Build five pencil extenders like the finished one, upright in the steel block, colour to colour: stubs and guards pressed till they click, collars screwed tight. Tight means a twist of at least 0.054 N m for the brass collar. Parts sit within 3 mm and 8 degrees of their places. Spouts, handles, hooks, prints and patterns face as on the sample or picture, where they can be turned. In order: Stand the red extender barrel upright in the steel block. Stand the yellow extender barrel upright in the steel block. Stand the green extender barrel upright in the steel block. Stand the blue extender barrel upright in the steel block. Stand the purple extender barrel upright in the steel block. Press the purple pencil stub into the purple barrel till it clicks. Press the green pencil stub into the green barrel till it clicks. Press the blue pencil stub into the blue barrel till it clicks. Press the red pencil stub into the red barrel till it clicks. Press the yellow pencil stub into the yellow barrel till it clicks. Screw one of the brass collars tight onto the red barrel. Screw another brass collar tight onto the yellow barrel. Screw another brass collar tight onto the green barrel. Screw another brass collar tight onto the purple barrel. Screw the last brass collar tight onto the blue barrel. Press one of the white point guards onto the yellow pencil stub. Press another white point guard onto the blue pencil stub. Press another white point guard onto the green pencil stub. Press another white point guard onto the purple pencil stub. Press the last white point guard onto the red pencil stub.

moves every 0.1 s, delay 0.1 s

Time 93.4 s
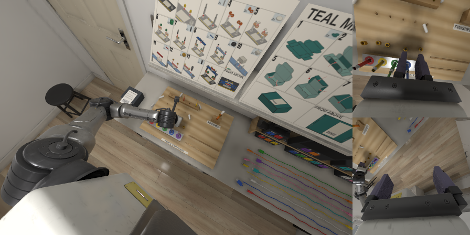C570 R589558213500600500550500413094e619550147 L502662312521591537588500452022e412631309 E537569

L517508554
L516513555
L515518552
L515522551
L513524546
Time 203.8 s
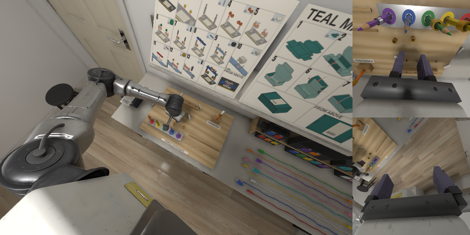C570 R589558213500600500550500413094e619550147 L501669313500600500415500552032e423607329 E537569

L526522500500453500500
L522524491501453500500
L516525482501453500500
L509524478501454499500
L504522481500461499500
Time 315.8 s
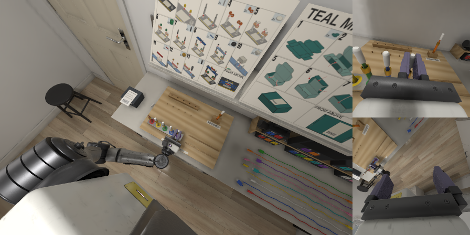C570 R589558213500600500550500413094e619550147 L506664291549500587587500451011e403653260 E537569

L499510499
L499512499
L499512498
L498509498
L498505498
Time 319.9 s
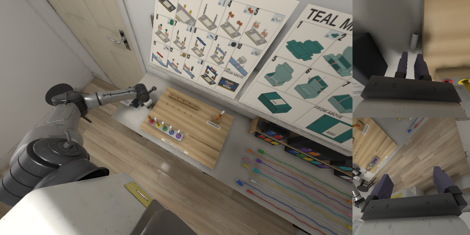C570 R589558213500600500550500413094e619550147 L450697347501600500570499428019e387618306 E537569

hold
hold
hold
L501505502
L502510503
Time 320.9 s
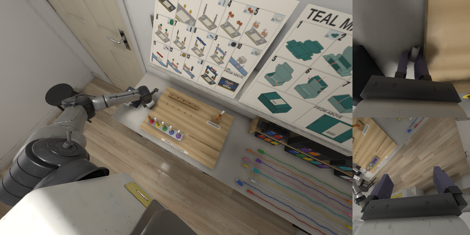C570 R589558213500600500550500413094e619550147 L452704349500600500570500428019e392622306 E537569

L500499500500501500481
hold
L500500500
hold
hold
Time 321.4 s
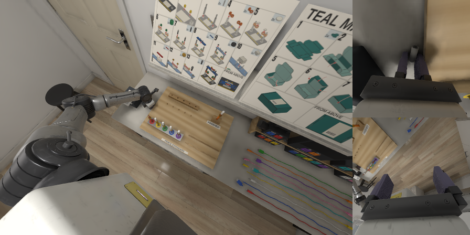C570 R589558213500600500550500413094e619550147 L452704349500600500569500428015e392622306 E537569

hold
hold
hold
L500494500
L500488499499498500500
L501483499495493496500
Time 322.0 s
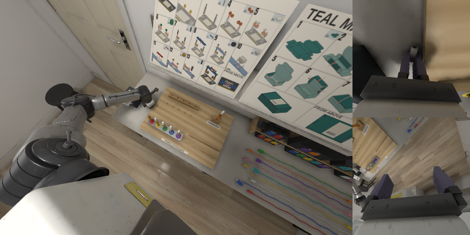C570 R589558213500600500550500413094e619550147 L452702349500600500569500428011e391622306 E537569

L501479499490487492500
L502472496485482489500
L503466494481477487500
L504463492477475487500
L505462490475476488500
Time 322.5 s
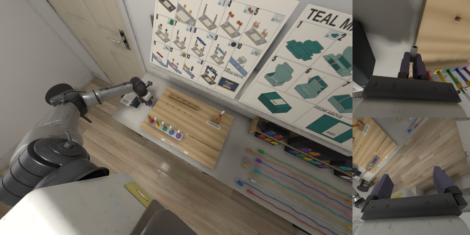C570 R589558213500600500550500413094e619550147 L453687346521595478586471457011e385616306 E537569

L505461488473477490500
L504462486471477491500
L505463483470479493500
L505463480468481494500
L505465477467483495500
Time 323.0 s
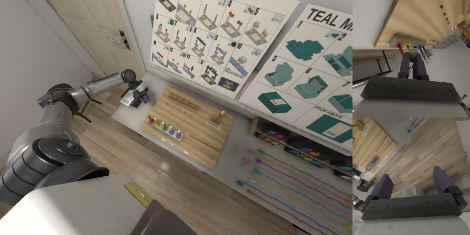C570 R589558213500600500550500413094e619550147 L456666339551570450585450517011e379611305 E537569

L505467474465485497500
L506470471464488498500
L506473469464490498500
L505479467464492499500
L504486468466494500500e493503490
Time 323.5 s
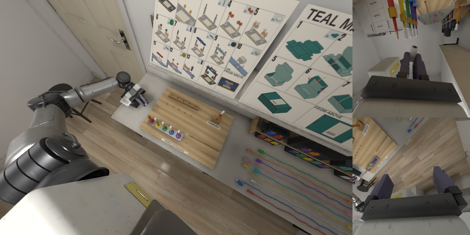C570 R589558213500600500550500413094e619550147 L459649324569527433572474564011e374609300 E537569

L504495474472497500500
L503503482480499500500
L502509491489500499500
L501512497
L500510500
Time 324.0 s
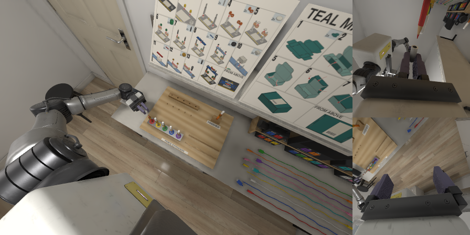C570 R589558213500600500550500413094e619550147 L460649314572499430570500572011e373614296 E537569

L500505500
L500502500
hold
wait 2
L500501500
L501503501
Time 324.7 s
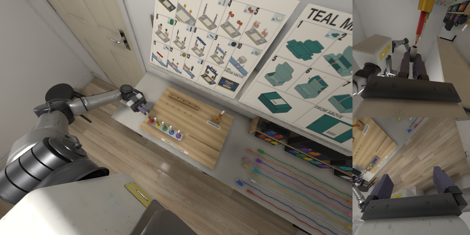C570 R589558213500600500550500413094e619550147 L460651314572500430570500572011e374616295 E537569

L501505500
L500505500
L500506500
L500506500
L500505499
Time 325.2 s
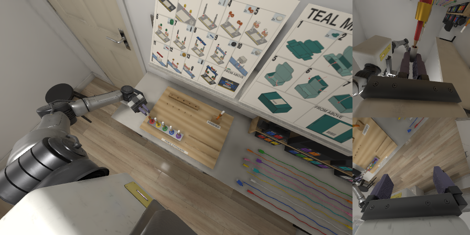C570 R589558213500600500550500413094e619550147 L461654314572500430570500572011e375617295 E537569

hold
hold
hold
L500505500
L500510500
L501511500
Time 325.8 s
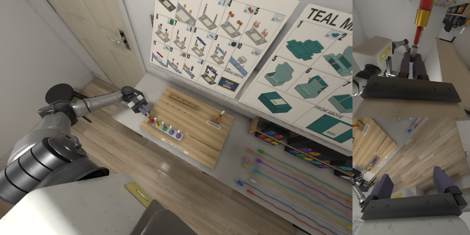C570 R589558213500600500550500413094e619550147 L461656314572500430570500572011e376619295 E537569

L500511501
L500509500
L500508500
L500511499
L500512498
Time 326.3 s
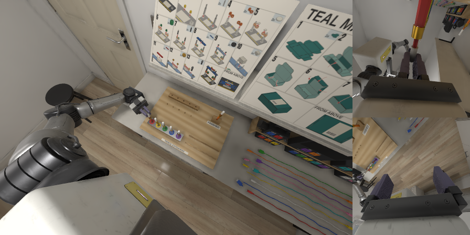C569 R589558213500600500550500413094e619550147 L461660314572498430570499572011e378622294 E537569

L499511497
hold
L500504497
L500501497
L500499498
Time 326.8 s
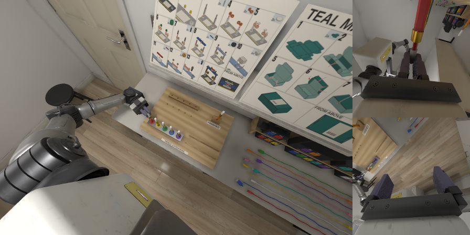C569 R589558213500600500550500413094e619550147 L461661314572498430570500572011e379623294 E537569

L500498500
hold
L500498500
hold
hold
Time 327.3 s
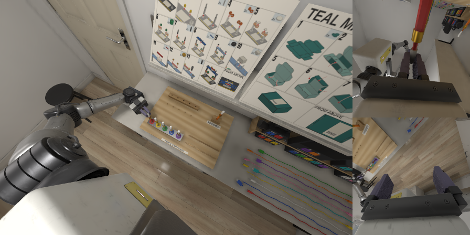C570 R589558213500600500550500413094e619550147 L461660314572500430570500572011e378621294 E537569

L500500500500500500510
hold
hold
hold
L499500501
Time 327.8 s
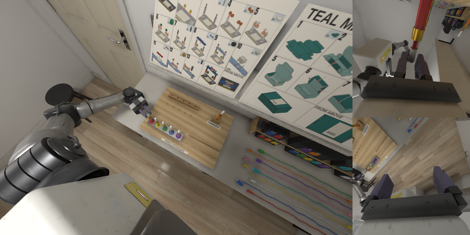C570 R589558213500600500550500413094e619550147 L461660314572500430570500572021e378621294 E537569

L495498505
L490495510
L485489515
L482483518
L481481518
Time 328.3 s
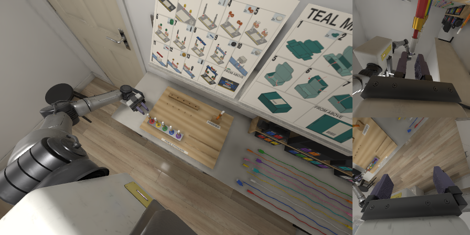C570 R589558213500600500550500413094e619550147 L456657319572500430570500572021e377619295 E537569

L481481518500500500540
L479483520500500500540
L479486521500500500540
L484494516500500500540
L490503510500500500540
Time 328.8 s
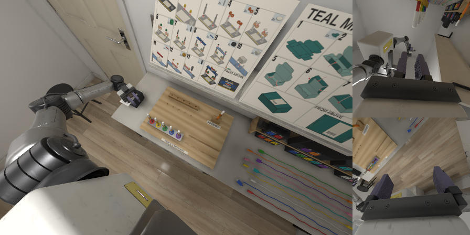C570 R589558213500600500550500413094e619550147 L445648330572500431569500572024e374611299 E537569

L496505504500500500540
L499502501500500500540
L500500500500500500534
hold
hold
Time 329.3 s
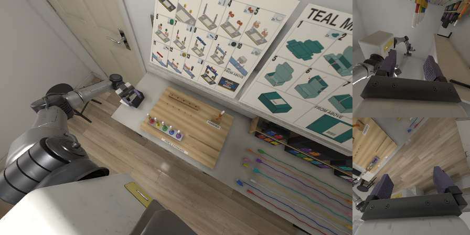C570 R589558213500600500550500413094e619550147 L443649331572500431569500572069e375612299 E537569

hold
hold
hold
hold
hold
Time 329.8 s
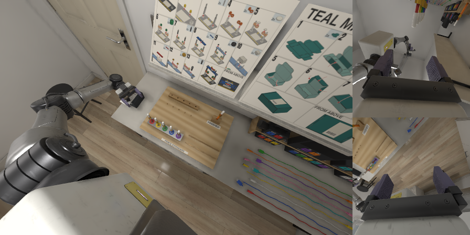C570 R589558213500600500550500413094e619550147 L443649331572500431569500572080e375612299 E537569

hold
hold
hold
hold
hold
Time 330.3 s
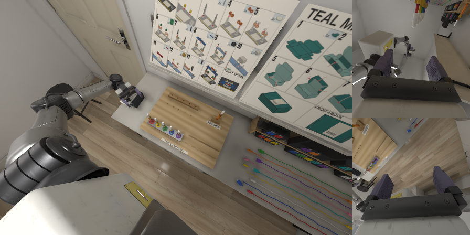C570 R589558213500600500550500413094e619550147 L443649331572500431569500572080e375612299 E537569

done
